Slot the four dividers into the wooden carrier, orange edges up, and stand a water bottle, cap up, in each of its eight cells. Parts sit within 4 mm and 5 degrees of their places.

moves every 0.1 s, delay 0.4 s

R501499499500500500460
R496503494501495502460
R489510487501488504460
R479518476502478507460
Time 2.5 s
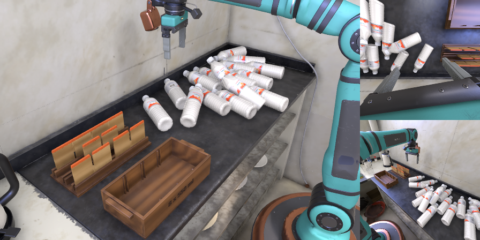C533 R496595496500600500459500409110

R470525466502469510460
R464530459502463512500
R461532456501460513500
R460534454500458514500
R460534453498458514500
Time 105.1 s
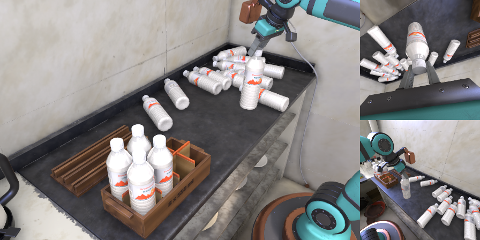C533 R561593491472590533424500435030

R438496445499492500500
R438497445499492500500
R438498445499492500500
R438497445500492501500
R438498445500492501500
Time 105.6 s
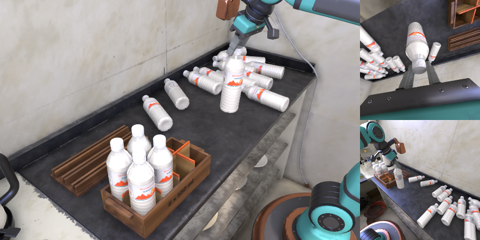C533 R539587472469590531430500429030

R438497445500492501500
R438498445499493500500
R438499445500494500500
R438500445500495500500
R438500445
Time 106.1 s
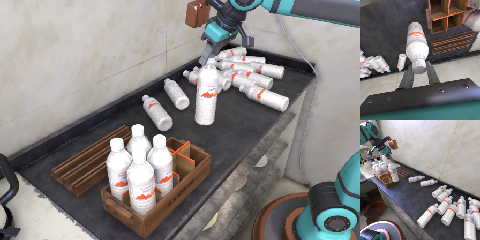C533 R516586453466590528437500422030

R443500449
R450500455
R463500466
R478499479
R489498490500499500500
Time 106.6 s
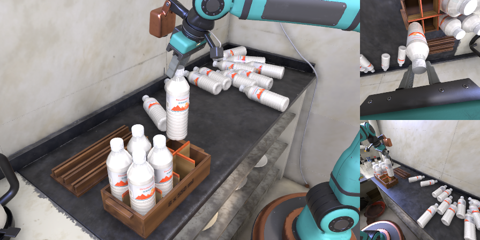C533 R493587433465590526442501418030

hold
R500497499
hold
hold
hold
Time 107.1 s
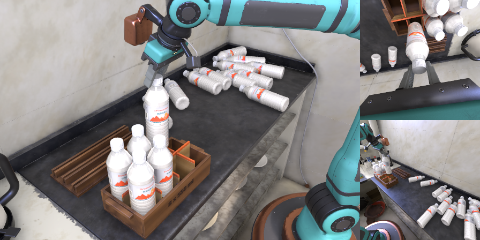C533 R481588423464590525443500418030

hold
R503497501
R503497502
hold
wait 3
R500505497498500499500
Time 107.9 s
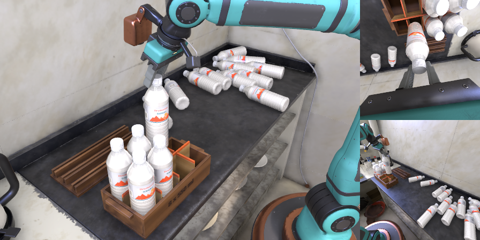C533 R481588423464590525443500418030

R499514495497500498500
R499523495
R500530497
R501540499
R502548500
R502551500
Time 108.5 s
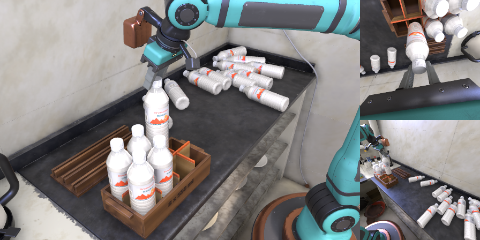C533 R481590422465591523443500418030

R502548500
R503539500
R503528500
R502516500
hold
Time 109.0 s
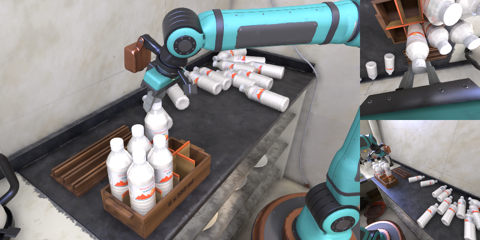C533 R480607422466591523443499418030

hold
hold
R501500500500500500520
hold
hold
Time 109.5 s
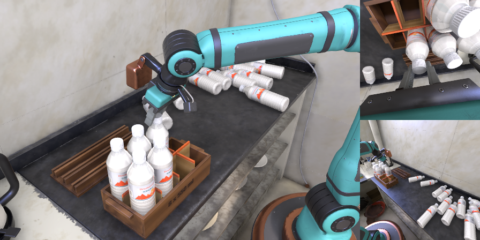C533 R480616422466591523443499418030

hold
R502497500
R504483499
R507467500500500500489
R512452507
R518447519
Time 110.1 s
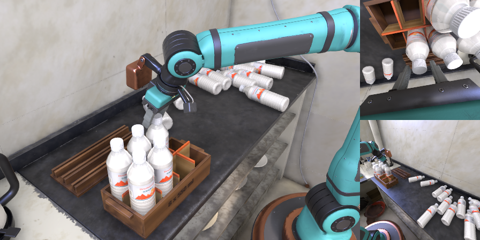C533 R480617422466591523443499418050

R524463540500501501500
R528485558500502501500
R530505572501503501500
R532514578
R532518580501503501500
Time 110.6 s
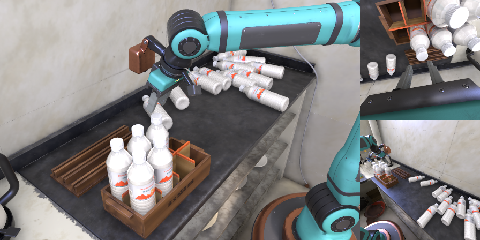C533 R484604424466591523443500418039

R533519581
R532520581501503501500
R532520582
R533520582502503500500
R533520582502503500500
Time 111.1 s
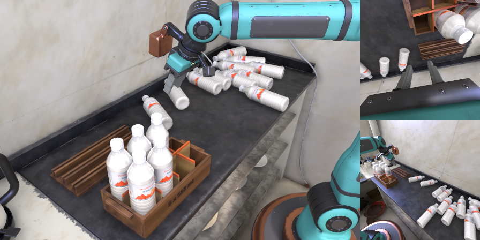C533 R494606450466591524441499419039

R533520582502503501500
R532520581502503501500
R532520582502503501500
R532520582502503500500
R533521582501503500500
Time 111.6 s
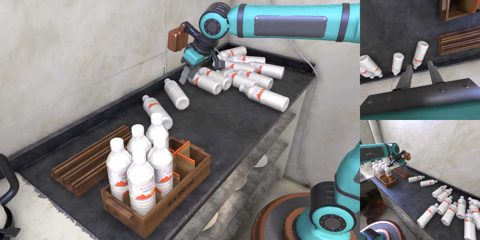C533 R506613480466590525439499421039

R533520582502503500500
R533521581502503501500
R532520581502503501500
R532520581
R532520582501503500500
